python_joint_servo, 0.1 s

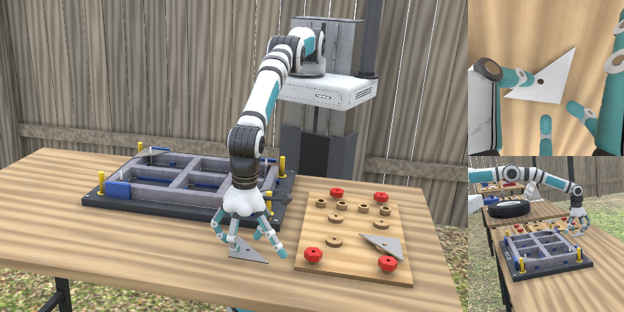R joints -18 81 35 0 64 42, 760 234 10, 0 0 -100, 92 -40 0, 60, tips 0 -38 140, 113 -37 129, 22 31 140, -23 31 139, -111 -36 131. Torso joints 796. Base. Camera 1562 786 597, -76 -55 -35, -59 80 2
arm.servo_j([-0.320, 1.415, 0.610, 0.006, 1.116, 0.732])
arm.gripper.move(0.060)
arm.move_thumb(0.000, -0.038, 0.140)
arm.move_index(0.113, -0.037, 0.129)
arm.move_middle(0.022, 0.031, 0.140)
arm.move_ring(-0.023, 0.031, 0.139)
arm.move_little(-0.111, -0.036, 0.131)
torso.move(0.796)
base.move(0.000, 0.000, 0.000)

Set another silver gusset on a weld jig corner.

arm.servo_j([-0.319, 1.425, 0.593, 0.005, 1.123, 0.732])
arm.move_thumb(0.000, -0.037, 0.140)
arm.move_ring(-0.023, 0.031, 0.140)
arm.move_little(-0.114, -0.037, 0.128)
